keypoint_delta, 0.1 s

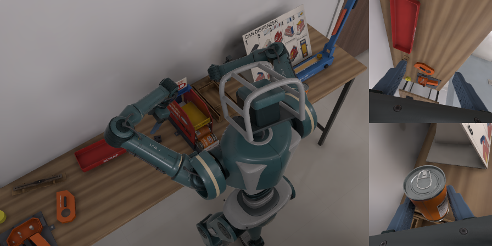R 153 1453 1342, 30 70 65, 87 8 -49, 52. L -204 1274 904, -48 86 -18, 56 15 -81, 78. Base. Camera 1582, -3 82 58, 100 4 0

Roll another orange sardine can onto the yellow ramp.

R489445464485530465463536467 L500500500 B500500500
